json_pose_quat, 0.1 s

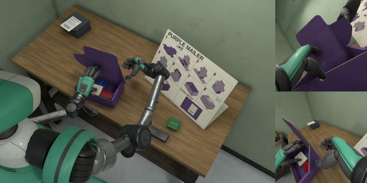R 587 -124 950, -33 66 -67, 89 45 0, 54, tips 13 14 124, 21 83 125, 4 83 125, -13 83 122, -28 86 109. L 531 10 889, 81 -1 -59, -59 0 -81, 96, tips 15 11 123, 21 -104 125, 4 -105 125, -13 -107 122, -28 -104 102. Base. Camera -190 -500 2103, 50 20 -84, 37 -93 0
{"right": {"position": [0.587, -0.124, 0.950], "rotation": [0.345, -0.482, -0.778, -0.211], "gripper": 0.054, "thumb": [0.013, 0.014, 0.124], "index": [0.021, 0.083, 0.125], "middle": [0.004, 0.083, 0.125], "ring": [-0.013, 0.083, 0.122], "little": [-0.028, 0.086, 0.109]}, "left": {"position": [0.531, 0.010, 0.889], "rotation": [0.317, -0.629, 0.632, -0.324], "gripper": 0.096, "thumb": [0.015, 0.011, 0.123], "index": [0.021, -0.104, 0.125], "middle": [0.004, -0.105, 0.125], "ring": [-0.013, -0.107, 0.122], "little": [-0.028, -0.104, 0.102]}, "base": [0.000, 0.000, 0.000]}

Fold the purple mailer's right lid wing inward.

{"right": {"position": [0.575, -0.102, 0.949], "rotation": [0.360, -0.432, -0.804, -0.191], "gripper": 0.066, "thumb": [0.016, 0.004, 0.124], "index": [0.021, 0.085, 0.125], "middle": [0.004, 0.085, 0.125], "ring": [-0.012, 0.086, 0.122], "little": [-0.027, 0.088, 0.109]}, "left": {"position": [0.532, 0.010, 0.883], "rotation": [0.316, -0.630, 0.632, -0.322], "thumb": [0.017, 0.022, 0.119], "index": [0.021, -0.106, 0.124], "middle": [0.004, -0.107, 0.124], "ring": [-0.013, -0.107, 0.121]}}
